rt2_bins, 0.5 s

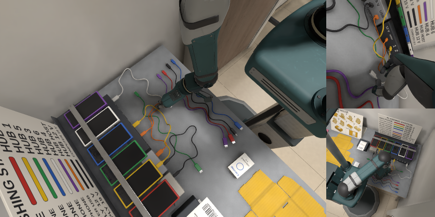R 282 351 18, 39 -1 -92, 8 100 2, 11, tips 18 29 107, 18 65 107, 6 43 75. Base. Camera 63 501 719, 27 -16 -95, -62 -78 -5

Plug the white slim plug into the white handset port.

0 126 130 114 123 110 150 226 128 128 128 128 128 128 128 128 128 128 128 128
